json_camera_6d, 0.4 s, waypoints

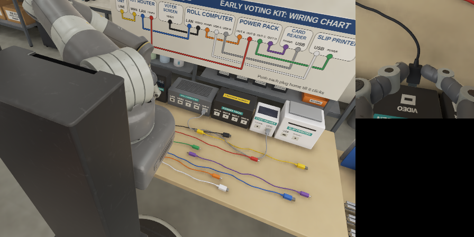R -154 -103 1170, 0 70 72, -96 -20 19, 15, tips 0 -20 176, 30 105 172, 0 19 177, -30 106 172. Base. Camera 775, 6 -75 -66
{"arm": {"position": [-0.154, -0.103, 1.170], "rotation": [-0.280, 0.687, -0.670, -0.960, -0.203, 0.193], "gripper": 0.015, "thumb": [0.000, -0.020, 0.176], "index": [0.030, 0.105, 0.172], "middle": [0.000, 0.019, 0.177], "ring": [-0.030, 0.106, 0.172]}, "base": [0.000, 0.000, 0.000]}

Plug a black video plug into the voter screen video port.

{"arm": {"position": [-0.142, -0.112, 1.201], "rotation": [-0.278, 0.689, -0.670, -0.961, -0.204, 0.190], "gripper": 0.000, "thumb": [0.000, -0.009, 0.172], "index": [0.030, 0.105, 0.172], "middle": [0.000, 0.004, 0.171], "ring": [-0.030, 0.108, 0.170]}, "base": [0.000, 0.000, 0.000]}
